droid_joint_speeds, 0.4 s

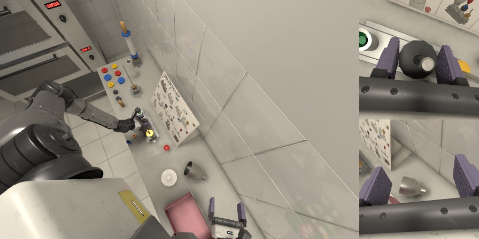R joints -46 -6 6 140 59 -49 115, 250 -155 394, 77 54 -35, 57 -82 0, 94. L joints 4 63 -77 88 -60 -32 -46, 268 438 128, 68 -7 -73, -9 -100 1, 55. Torso joints 677. Base. Head 45 69. Camera 199 40 1010, 26 26 -93, 71 -71 0

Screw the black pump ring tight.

[-0.01, 0.00, 0.00, -0.01, 0.01, 0.01, -0.01, 0.00, 0.84, 0.05, -1.08, -0.32, -1.95, 0.16, 1.36, 0.48, 0.003, 0.000, 0.000, 0.000, 0.00, 0.00]
